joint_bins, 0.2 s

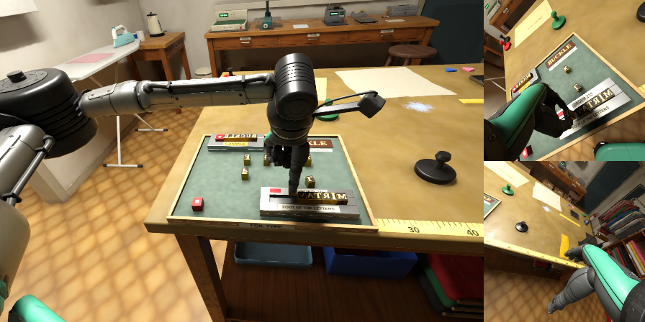R joints 142 84 -85 102 93 -101 19, 415 -419 343, 0 0 -100, 100 0 0, 96, tips 15 -12 123, 21 106 124, 4 106 125, -13 107 122, -28 104 102. L joints 104 44 -90 113 72 -91 88, 482 111 74, -23 -8 -97, -92 -32 25, 7, tips 15 -30 124, 16 -61 126, 6 -45 63, -10 -43 56, -22 -42 51. Torso joints 218. Base. Head 26 31. Camera 150 39 399, 68 38 -62, 43 -90 -7

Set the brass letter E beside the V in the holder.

128 128 128 128 128 128 128 255 128 128 128 128 128 128 128 128 128 128 128 128 128 128 128 128 128 128 128 128 128 129 0 128 128 128 128 128 128 128 128 128 128 128 128 128 128 128 128 128 128 128 128 128
